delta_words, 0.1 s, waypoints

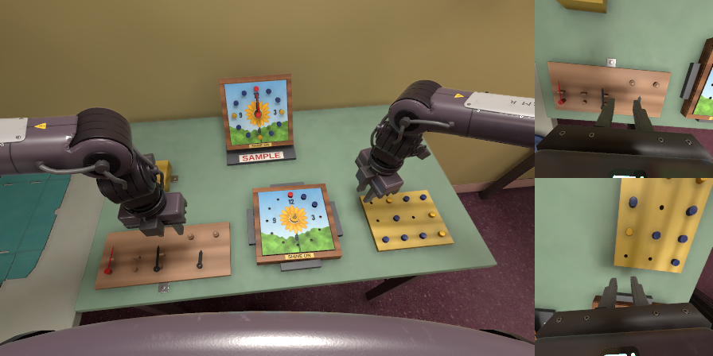R 253 585 344, 0 100 0, 31 0 -95, 24. L -216 547 226, 0 100 0, 99 0 10, 32. Base. Head 0 56. Camera 658, 0 83 56, 100 0 0

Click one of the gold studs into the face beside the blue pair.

R right 26 up 1 away 7 tipaway 0 L left 1 B500500500 E500500
